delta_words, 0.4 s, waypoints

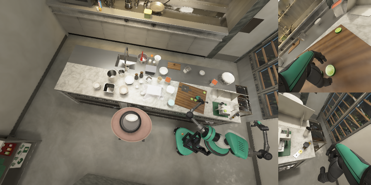R 1681 1606 193, 0 100 -1, 77 1 63, 26, tips 16 18 107, 16 76 107, 6 43 75, -10 40 66, -21 39 59. L 1093 1868 631, -1 100 0, -21 0 -98, 58, tips 15 -10 124, 24 -83 125, 6 -83 126, -10 -40 66, -21 -39 60. Base. Camera 1925, 5 93 37, 100 -5 0

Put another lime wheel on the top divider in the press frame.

R close 1t500500500i500500500m500500500r500500500l500500500 L left 1 down 32 away 1 ccw 1 open 1t500500500i500500500m500500500r500500500l500500500
